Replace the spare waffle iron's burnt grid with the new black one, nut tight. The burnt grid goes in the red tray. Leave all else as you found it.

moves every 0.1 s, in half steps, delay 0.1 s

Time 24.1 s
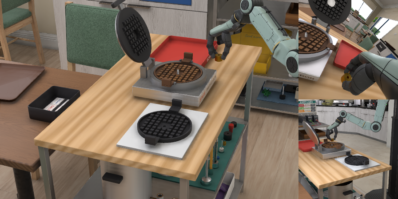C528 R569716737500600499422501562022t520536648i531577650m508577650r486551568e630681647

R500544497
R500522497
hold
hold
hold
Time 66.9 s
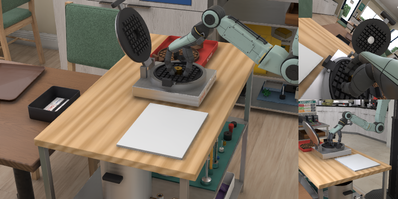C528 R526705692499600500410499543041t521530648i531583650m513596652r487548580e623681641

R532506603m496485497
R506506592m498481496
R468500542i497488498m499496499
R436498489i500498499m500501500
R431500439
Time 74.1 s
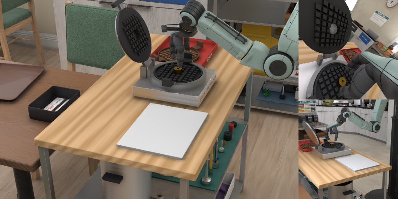C528 R523693699494600505481494598062t519516649i531597650m508598650r487549578e611679641

R511456494526466525500t500489500i500511500m500511500
R510464496527466526500t500489500i500511500m500511500
R510466496527466526500t500489500i500510500m500511500
R510470496525468524500t500489500i500510500m500510500
R508474497520474522500t500489499i500508500m500510500
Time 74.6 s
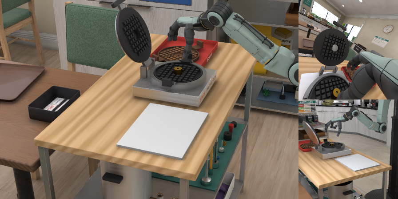C528 R525682698469593522459466584094t519500649i531613650m508614650r487549579e629682635

R506480497515480517500t500491499i500505500m500509500
R504486498512486511500t500494499i500505499
R503494500507492507500
hold
hold
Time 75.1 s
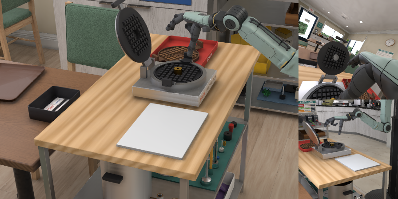C528 R525676698453584527451450571115t519487647i531625649m508626650r487549579e640682630

hold
hold
R499502501
R496502502
hold
R500500500
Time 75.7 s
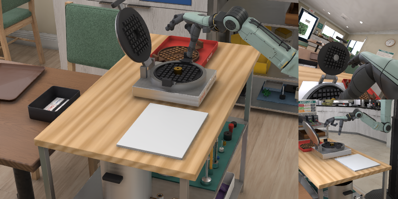C528 R525677698453584527451450571115t519487647i531625649m508626650r487549579e640682631

hold
hold
hold
hold
hold
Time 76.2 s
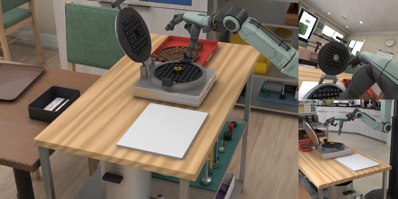C528 R525677698453584527451450571115t519487647i531625649m508626650r487549579e640682630

hold
hold
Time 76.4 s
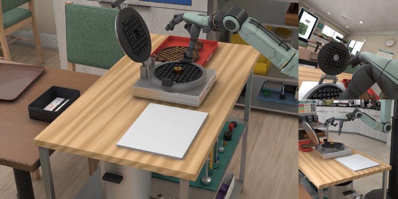C528 R525677698453584527451450571115t519487647i531625649m508626650r487549579e640682630

hold
hold
hold
hold
hold
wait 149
done
